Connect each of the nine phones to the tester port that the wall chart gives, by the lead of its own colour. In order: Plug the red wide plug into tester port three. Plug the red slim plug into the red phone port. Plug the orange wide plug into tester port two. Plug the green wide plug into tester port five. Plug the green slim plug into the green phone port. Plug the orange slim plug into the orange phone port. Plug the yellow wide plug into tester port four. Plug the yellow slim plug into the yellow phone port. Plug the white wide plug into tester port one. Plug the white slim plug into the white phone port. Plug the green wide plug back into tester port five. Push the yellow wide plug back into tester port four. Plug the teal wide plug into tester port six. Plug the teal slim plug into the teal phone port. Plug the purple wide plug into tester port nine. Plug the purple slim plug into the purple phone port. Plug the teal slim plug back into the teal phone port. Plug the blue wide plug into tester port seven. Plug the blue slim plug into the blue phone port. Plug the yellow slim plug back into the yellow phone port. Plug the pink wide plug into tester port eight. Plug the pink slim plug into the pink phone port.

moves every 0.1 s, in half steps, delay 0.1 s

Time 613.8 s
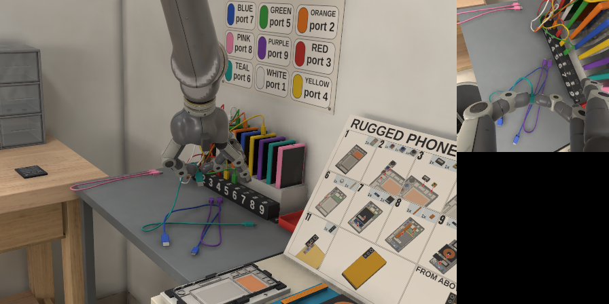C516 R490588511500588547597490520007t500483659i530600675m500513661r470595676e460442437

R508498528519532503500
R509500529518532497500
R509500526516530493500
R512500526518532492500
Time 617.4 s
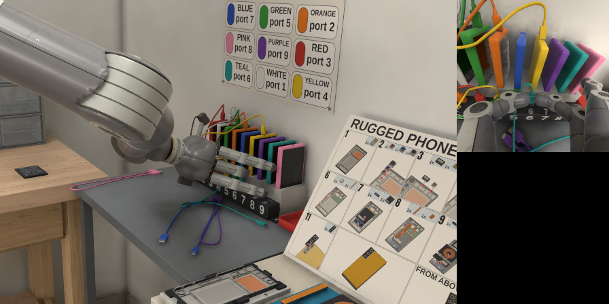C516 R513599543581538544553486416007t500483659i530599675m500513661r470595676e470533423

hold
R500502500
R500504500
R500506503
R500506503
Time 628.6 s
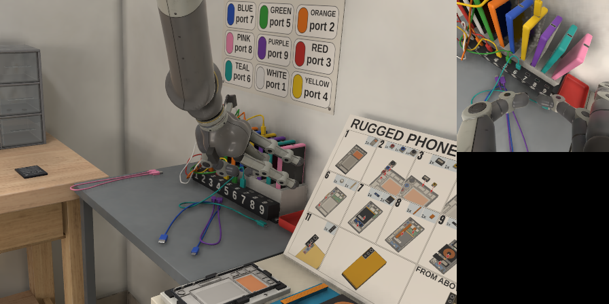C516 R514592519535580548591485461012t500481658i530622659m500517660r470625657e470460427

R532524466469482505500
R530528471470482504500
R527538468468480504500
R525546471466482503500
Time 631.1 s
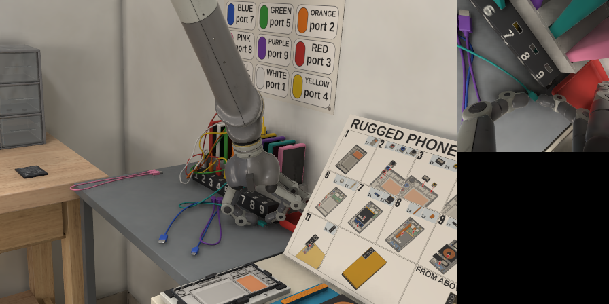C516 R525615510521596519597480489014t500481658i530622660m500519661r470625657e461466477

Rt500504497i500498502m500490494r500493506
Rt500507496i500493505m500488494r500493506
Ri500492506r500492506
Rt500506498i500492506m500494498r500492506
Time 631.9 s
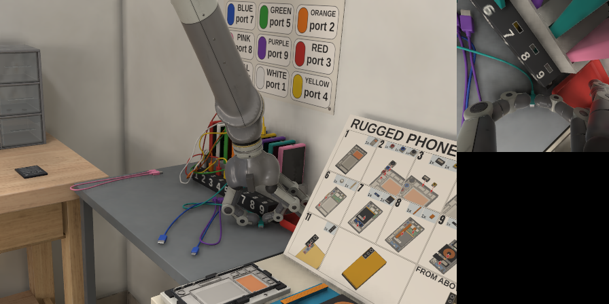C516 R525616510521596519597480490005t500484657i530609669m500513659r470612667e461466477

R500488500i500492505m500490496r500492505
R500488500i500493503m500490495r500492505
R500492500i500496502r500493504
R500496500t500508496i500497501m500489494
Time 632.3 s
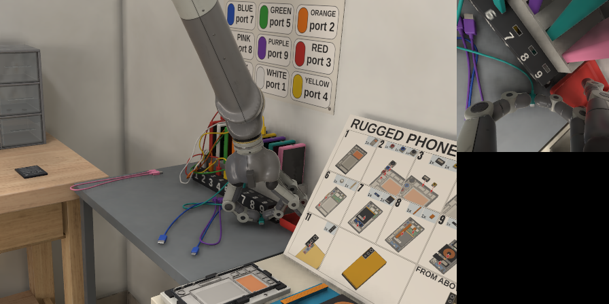C516 R525613510521596519597480489005t500485658i530599674m500513659r470603673e460464477

Ri500497501
hold
R498500499
R487496497500506500500
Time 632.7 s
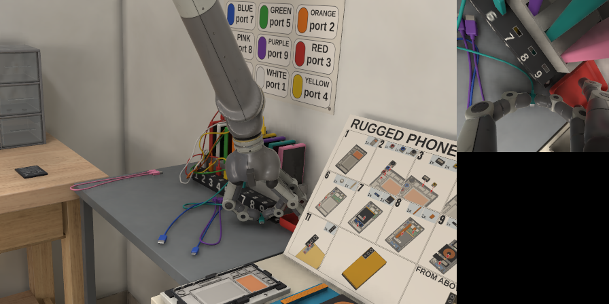C516 R525613510521596519598481489004t500485658i530595676m500513660r470598675e460464477

R474492493500514500500
R465494491500522500500
R462500491500530500500
R462500491500536500500
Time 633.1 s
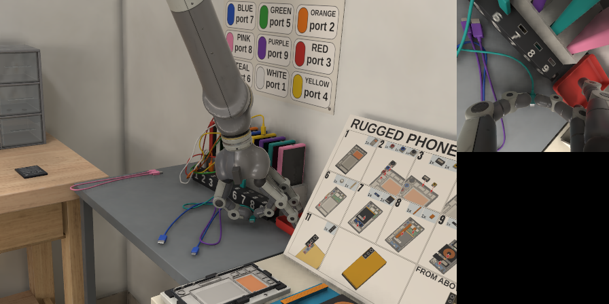C516 R519612508524596516595481477004t500485658i530595676m500513660r470598675e458460478

R464500490499536502500
R464500490497536500500
R464500490498536499500
R462500491500536500500
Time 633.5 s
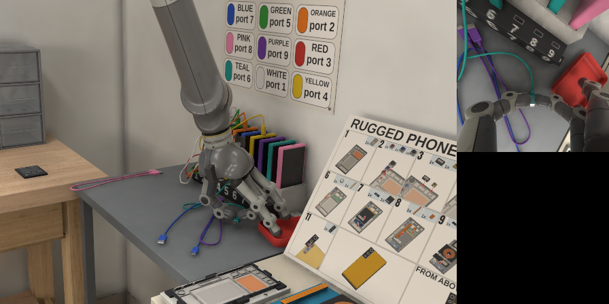C516 R511612506527596509585481451004t500485658i530595676m500513660r470598675e450457487

R464500490500536500500
R462502491500536500500
R462502491499536502500
R464500490497536500500
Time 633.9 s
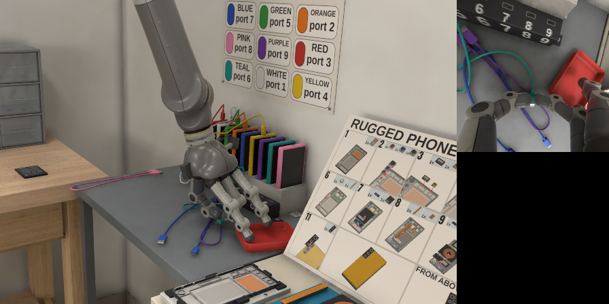C516 R503612504528596501568481429004t500485658i530595676m500513660r470598675e442456496

R464500490498536499500
R464502490500536500500
R467502490499534502500
R470502492497528500500
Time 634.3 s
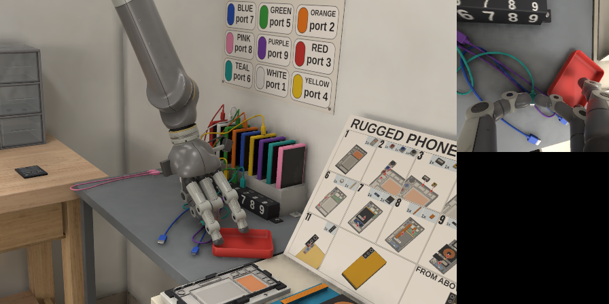C516 R495612501527596493545481413004t500485658i530595676m500513660r470598675e429459508

R473504495498522499500
R475508492500518500500
R475512492500514500500
R477514493500512500500
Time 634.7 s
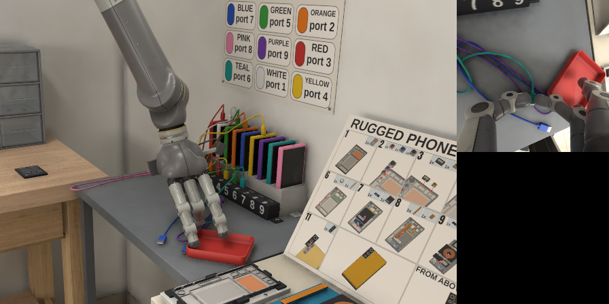C516 R489613500526596488530481406004t500485658i530595676m500513660r470598675e418463515

R477512493500510500500
R487508494
hold
hold
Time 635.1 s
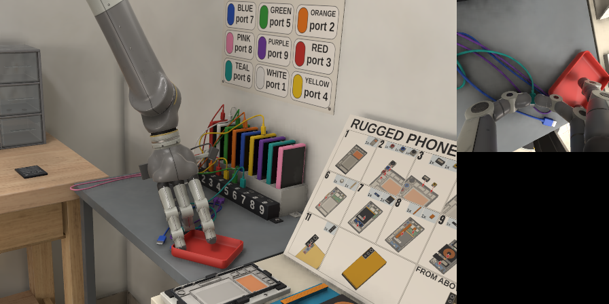C516 R485615499525596487524480405004t500485658i530595676m500513660r470598675e416465517

hold
hold
Rt500507496i500503499m500490495r500501499
Rt500503498i500514493m500495498r500506497
Rt500498499i500521488m500501500r500515491
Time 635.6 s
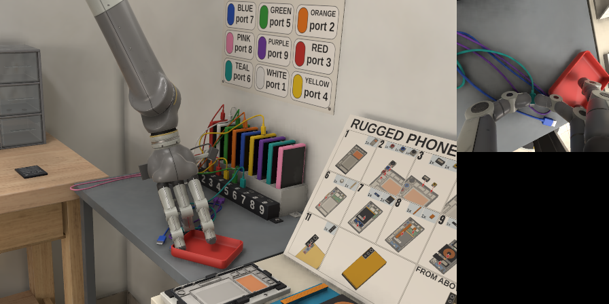C516 R485615498525596486524480405004t500485658i530595676m500513660r470598675e416465517

Rt500496500i500516490m500504501r500516490
Ri500516489m500504500r500517489
Rt500496500i500512490r500515488
Rt500497501i500509493
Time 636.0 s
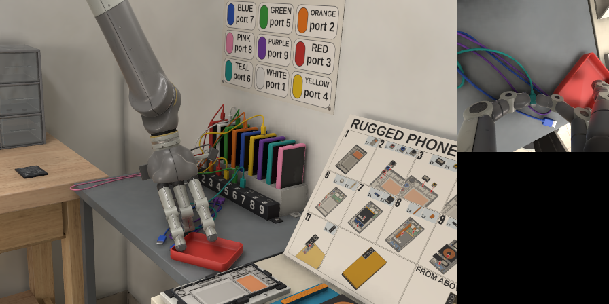C516 R485615498525596487525480405009t500483657i530616664m500516660r470614666e416465517

Rt500497501
hold
hold
R500496500499496504500
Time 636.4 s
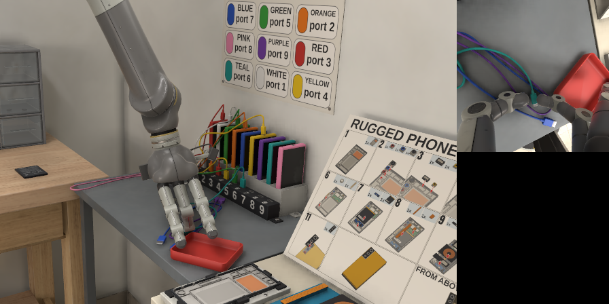C516 R485615499525596487525481405012t500481657i530625657m500517660r470624657e416465517

R502486501497488513500t500499501
R504476501496480520500
R503472500495476525500t500501500
R503470500492472525500
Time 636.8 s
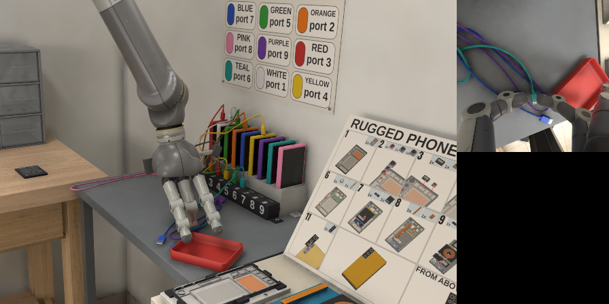C516 R485612499518598487535481408014t500480658i530625657m500517660r470624657e417463516

R504468501489468528500
R505466504487468531500t500501500
R505468504484466531500
R506476505481466528500
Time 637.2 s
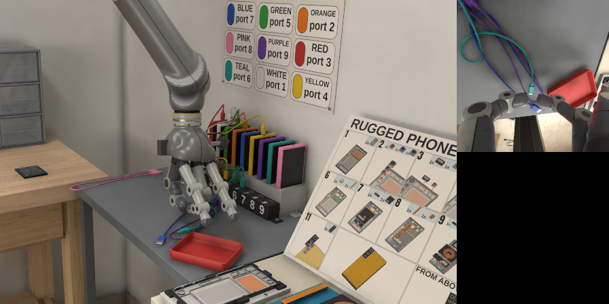C516 R485605499501598482559485420013t500481658i530625657m500517660r470624657e420462514

R506488508479466527500
R505508510478466526500
R503528505475468523500
R500534503479472519500
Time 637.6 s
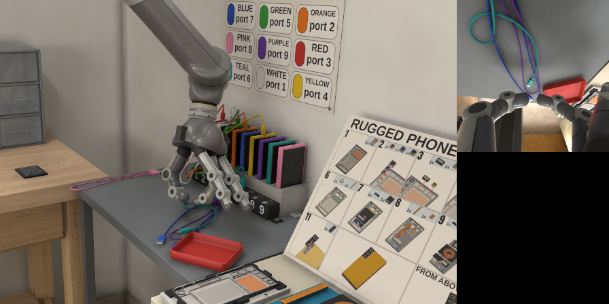C516 R486602500488593465580488441012t500481658i530625657m500517660r470624657e423470515

R500526503485480514500
R500514500491488508500
hold
R500502500
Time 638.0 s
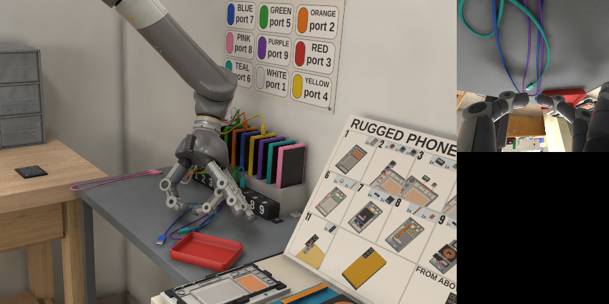C516 R486608500485586452590491456012t500481658i530625657m500517660r470624657e425481517

hold
hold
R499494486511496491500t500498500m500502500
R499490470521492484500
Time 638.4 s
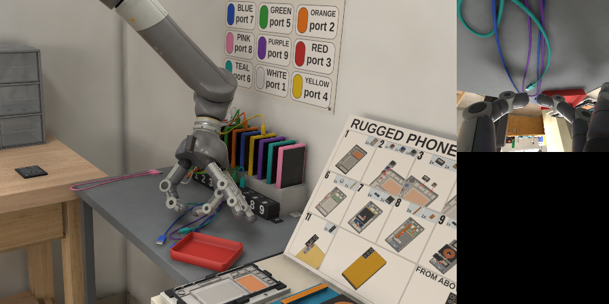C516 R486608500486587452590491457012t500481658i530625657m500517660r470624657e425482517

R495486459528492479500e479418487
R498488453531492476500
R498492453531492476500
R497500455530492478500
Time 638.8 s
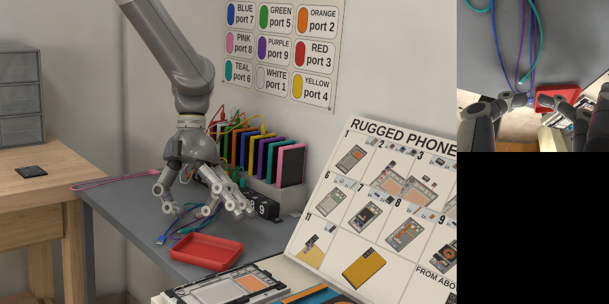C516 R486606492503596472591485461016t500479658i530625657m500519660r470624657e422465514

R498504459525492480500
R500504466520494483500
R501502477516496487500
R501500490
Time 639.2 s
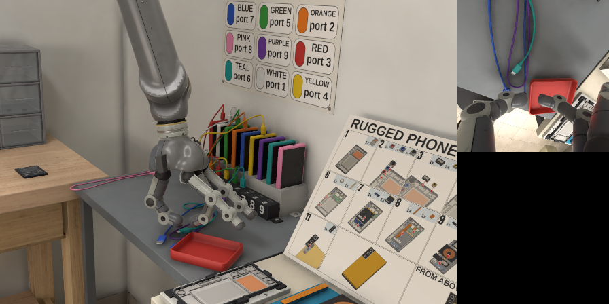C516 R486607484518598489590479462016t500479658i530625657m500519660r470624657e434449497

hold
R499500502
hold
hold
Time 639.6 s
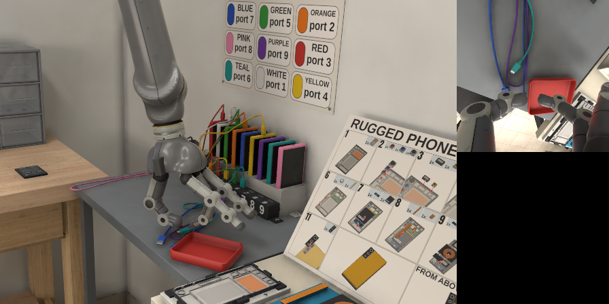C516 R486607483520598492590479462016t500479658i530625657m500519660r470624657e439446491

hold
R500500500
hold
hold
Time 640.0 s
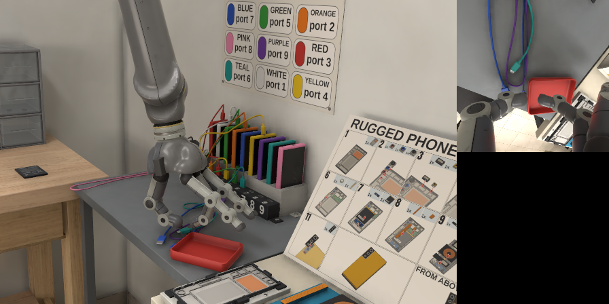C516 R486607483519598492590479462016t500479658i530625657m500519660r470624657e439446491

R500514500
R500528500
R501530498
R500524500
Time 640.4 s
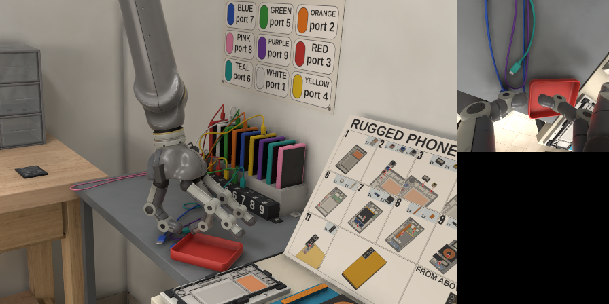C516 R486611483519598492590479462016t500479658i530625657m500519660r470624657e441449491

R499518502
R500514500
R500510500
hold
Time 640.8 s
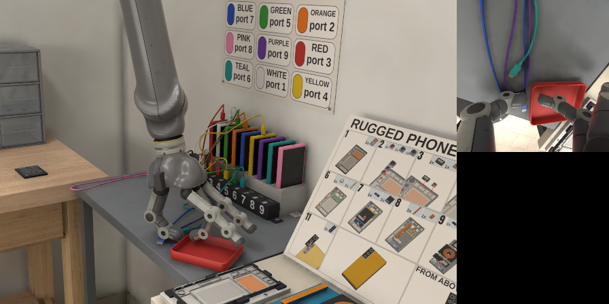C516 R486614483519598492590479462015t500480657i530625657m500519660r470624657e444452491

Rt500498501
hold
Rt500504501m500496500
Rm500495500
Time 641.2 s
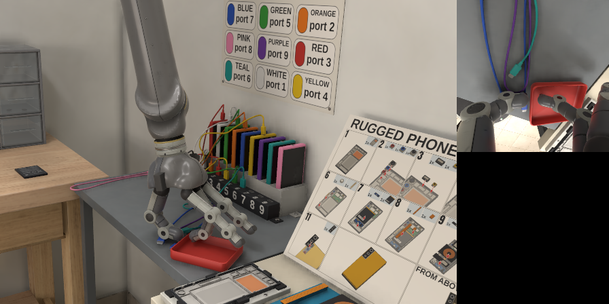C516 R486614483518598492590480462015t500480657i530625657m500519660r470624657e444452490

Rt500504501m500495500
R501506498t500504501m500495500
Rt500503501m500495500
Rt500503501m500495500
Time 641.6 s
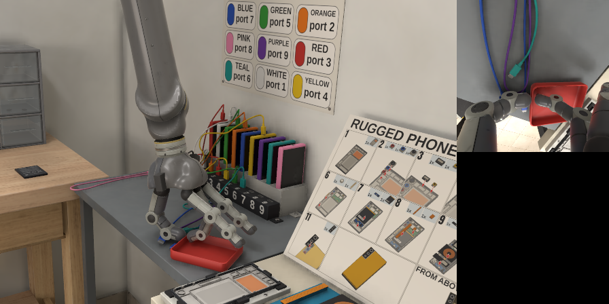C516 R486614483518598492590480462003t500486657i530625657m500513660r470624657e444452490

Rt500503501m500495500
Rt500499500i500499501m500498499r500499501
Rt500501499i500497503m500496497r500496503
Rt500502498i500492507m500494496r500493506
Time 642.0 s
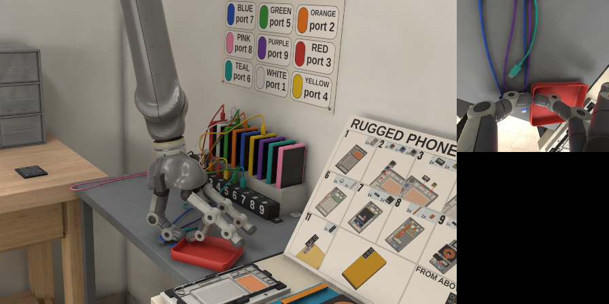C516 R486614483519598492590479462000t500487658i530625657m500510661r470624657e444452490

Ri500491508r500492506
Rt500503499i500491507m500493497r500492506
Ri500491506r500492506
Ri500492505r500492505
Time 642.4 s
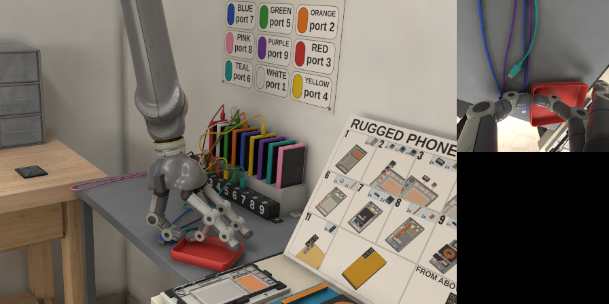C516 R486615483519598492590479462000t500487657i530614666m500510660r470615664e444452490

Ri500492505r500492505
Rt500503498i500492505r500492505
Ri500492505r500493504
Ri500494503r500493504
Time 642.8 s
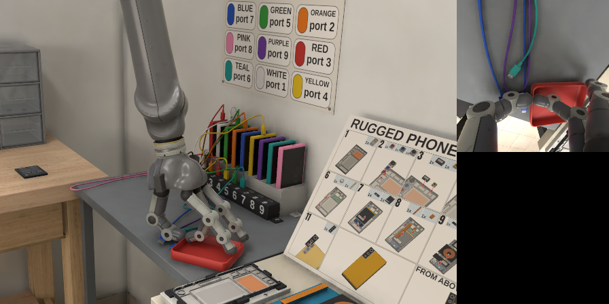C516 R486615483519598492590479462000t500487657i530604672m500510660r470605670e444452490

Rr500493504
hold
Ri500495502r500494503
R500502500t500504498i500494503m500493496r500496502
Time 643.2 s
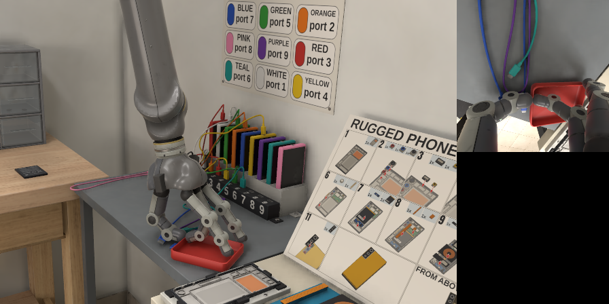C516 R486615483520598492590479462000t500487657i530602673m500510660r470598675e444452490

R508500507500498500500t500505498i500494503m500492496
R516500512500494500500i500494503
R521500510500486500500i500495502
R517500504500478500500m500491495
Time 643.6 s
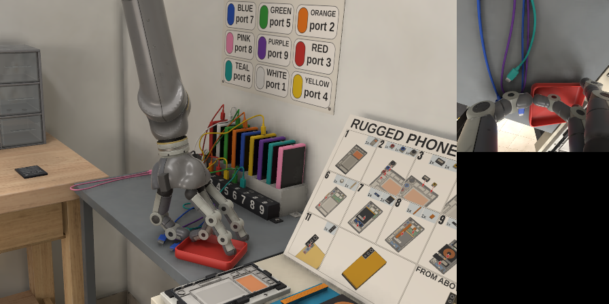C516 R489615484520598493591479466000t500487657i530598675m500510660r470595676e444453491

R519500503500472500500
R520502504500468500500
R522502505500468500500
R524500502500468500500
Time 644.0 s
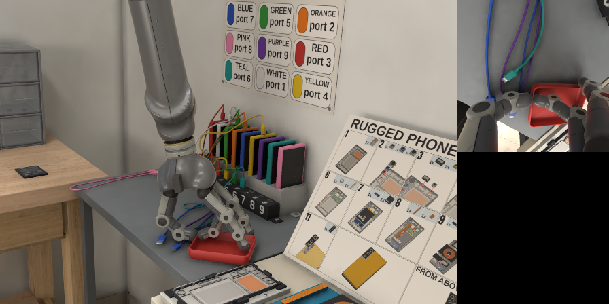C516 R493615485521598497597479487000t500487658i530595676m500509660r470595676e448453486

R524502502500466500500
R523500504501466498500
R522500505502466501500
R522502505502468501500
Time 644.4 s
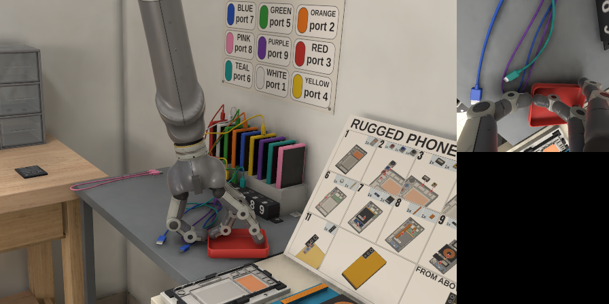C516 R498614486521598502597479513000t500487658i530595676m500509660r470595676e453453479

R524502502501468498500
R529502504501468498500
R536502504500470500500
R546502505500470500500
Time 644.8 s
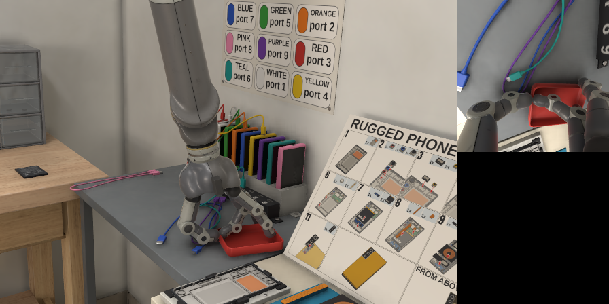C516 R504615488520598508591479536000t500487658i530595676m500509660r470595676e458454471

R547502506500470500500
R546502502500474500500
R537502503503480500500
R527502502503484500500
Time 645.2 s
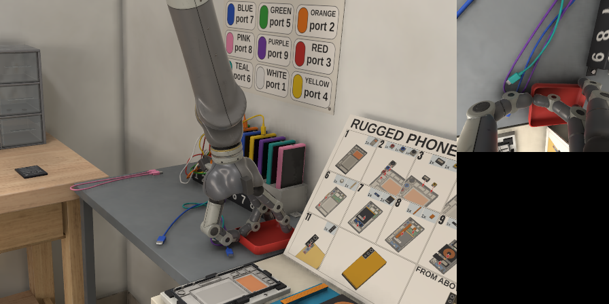C516 R514615489517598511581479555000t500487658i530595676m500509660r470595676e463457464

R513502500
R503502500500498500500
hold
hold
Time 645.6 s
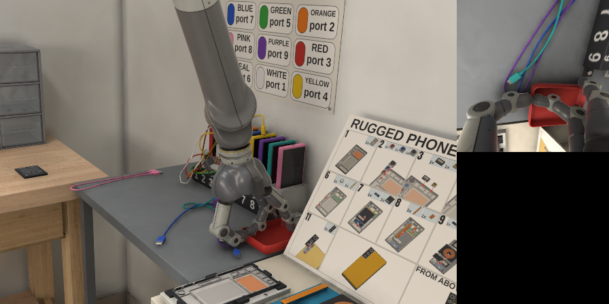C516 R516615489516598513578479560000t500487657i530595676m500509660r470595676e465459460

R505492504
R509484508
R521486515
R530492523
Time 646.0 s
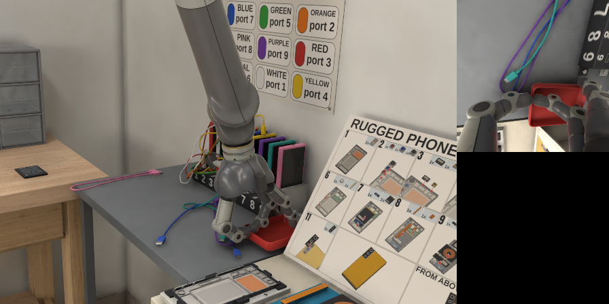C516 R518612490516598513578479559000t500487658i530595676m500509660r470594676e465458460

R538498530e499518526
R539500531
R539500531
R539498528
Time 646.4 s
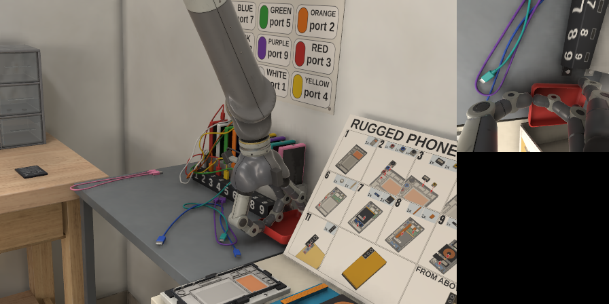C516 R526612496516598513578480559000t500487658i530595676m500509660r470594676e465461465

R531502522
R521508518
R515512513
R513512509
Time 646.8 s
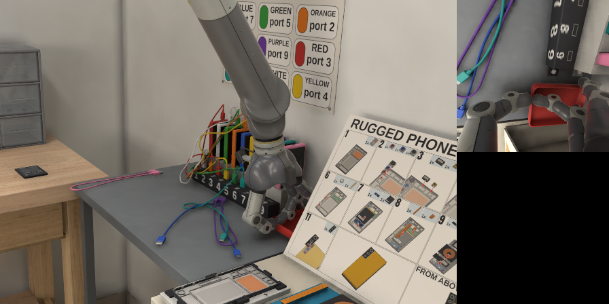C516 R532613501516598513578480559000t500487658i530595676m500509660r470594676e466467468

hold
R502502501
hold
hold
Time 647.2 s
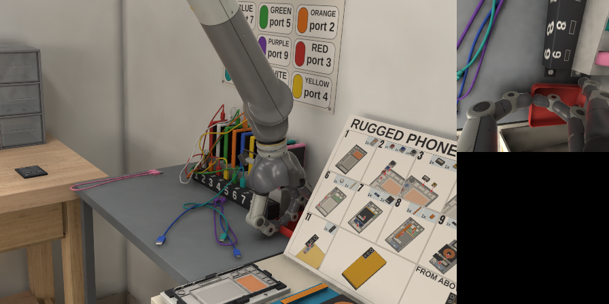C516 R534614502516598513578479559000t500487658i530595676m500509660r470594676e466470469

Rt500503499m500495498
Rt500500501m500499500
Rt500498500m500501500
Rt500497500m500503500
Rt500496499m500504499
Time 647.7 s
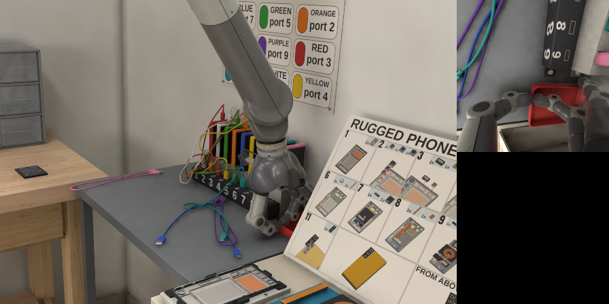C516 R534614502516598513578479559001t500486658i530595676m500511661r470594676e466469469

Rt500495500i500509496m500506500r500509496
Rt500497500i500516491r500517491
Ri500517490r500517490
Ri500516489m500501500r500516489
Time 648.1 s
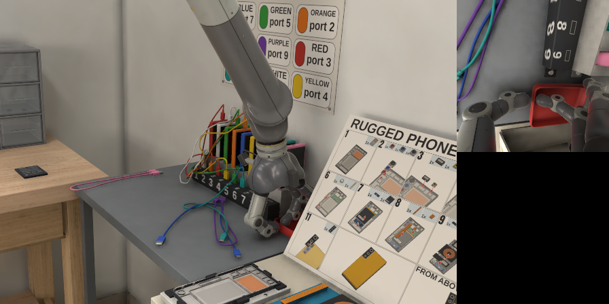C516 R534615502516598513578479559011t500482658i530606671m500516660r470606671e466470468

Ri500513491r500514489
Ri500510493r500511492
Ri500507494r500507494
hold
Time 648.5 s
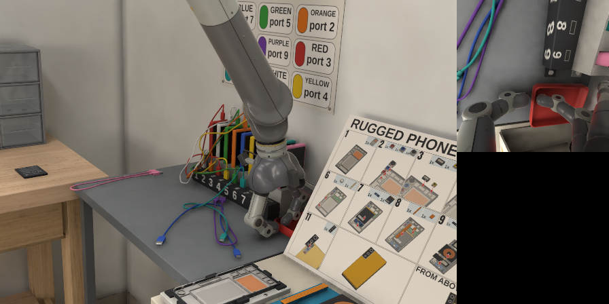C516 R534615502517598513578479559011t500482658i530622659m500517660r470623658e466470468

hold
Ri500503497r500503497
Ri500503497r500503497
R500492500498502499500i500503497r500503497
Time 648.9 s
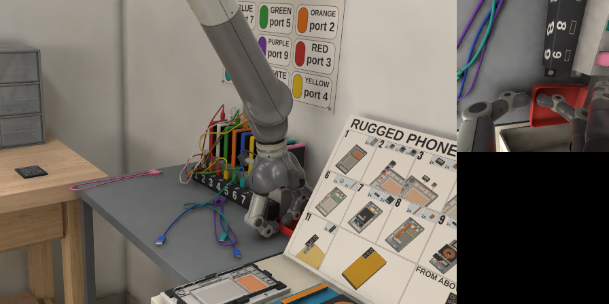C516 R534615502517598513578479559011t500482658i530619662m500517660r470620661e466470468

R499478502497508497500
R499470502497512497500i500506494r500506495
R499468502497512497500r500507494
R498466499496514499500r500507493
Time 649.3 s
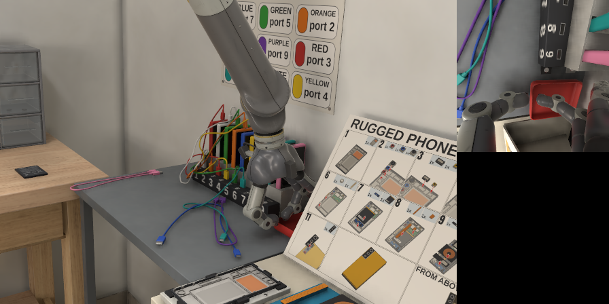C516 R534610502519598510581478554011t500482658i530618663m500517660r470620661e464466471

R493464499494516500500r500503497
R484454497491522498500r500502498
R472440492487534497500
R461428493485542495500r500504496
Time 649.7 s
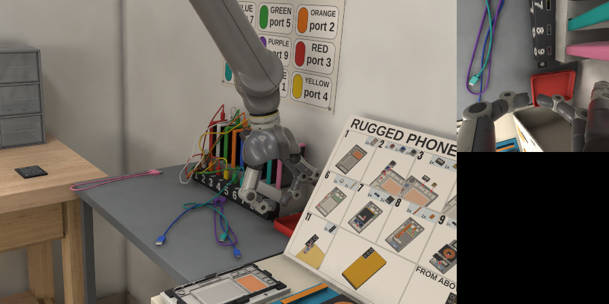C516 R531600501521598502589480542012t500482658i530619662m500517660r470622660e457459478

R451428490483546496500
R442448485483548498500
R432478481482550500500r500503497
R432516478480550501500r500503497
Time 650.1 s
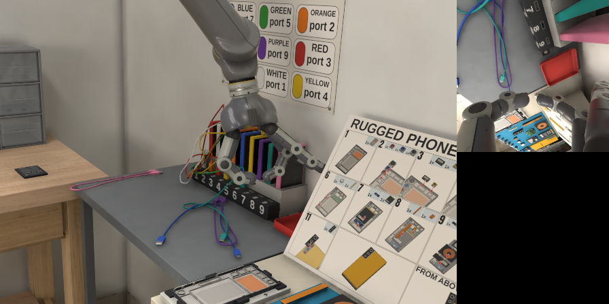C516 R520587498521596484598480510012t500482658i530619662m500517660r470622660e439450494

R441550483480550504500
R454570487482546506500
R467572490483540504500r500503497
R480564493489530504500
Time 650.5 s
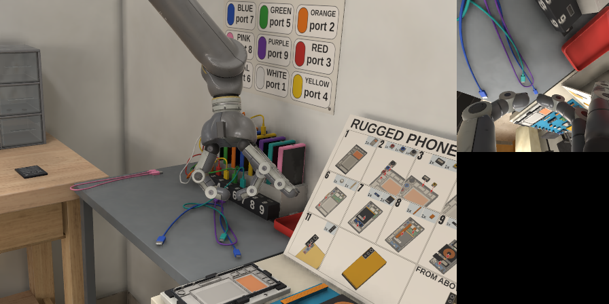C516 R507598494509594466595482476012t500482658i530619662m500517660r470621660e431462507

R491552498495518503500
R498534499496508502500r500503497
R498514499
R499502502r500503497
